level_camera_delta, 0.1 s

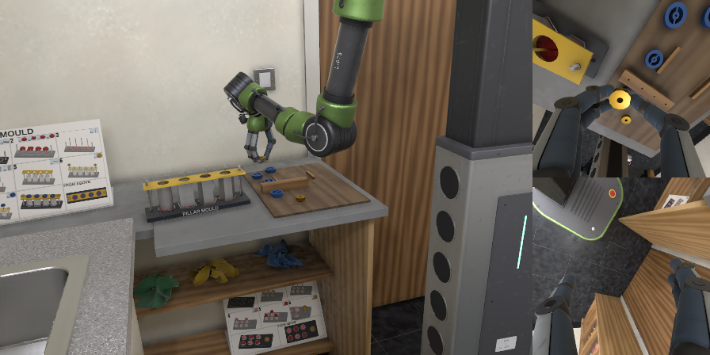R 559 480 1107, -20 95 23, -74 -30 60, 126, tips 0 -75 146, 12 74 147, -12 74 147. L -37 387 1308, -1 100 0, 72 1 70, 20, tips 0 19 145, 12 -18 147, -12 -18 146. Base. Camera 1384, -2 33 94, 100 6 0

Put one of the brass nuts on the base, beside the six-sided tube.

R500500500t500500500i500500500m500500500 L468495482500476500485t500490496i500508497m500509497 B500500500
